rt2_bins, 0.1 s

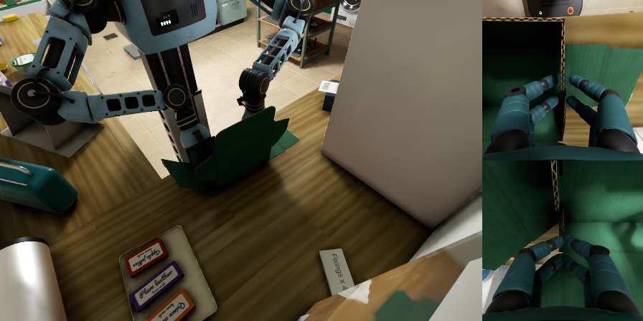R 458 -165 89, 57 -2 -82, 4 100 0, 0, tips 18 -4 129, 19 7 131, -19 6 131, -19 -6 131. L 426 41 51, 0 0 -100, 7 100 0, 15, tips 19 17 129, 19 -14 128, -19 -14 128, -19 14 129. Base. Camera 902 -349 656, -54 36 -76, 62 78 -6

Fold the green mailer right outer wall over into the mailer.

0 128 128 128 128 128 128 255 128 128 128 128 128 128 128 128 128 128 128 128 128 128 128 128 128 128 196 128 128 128 128 128 128 128 128 128 128 128 128 128 128 128
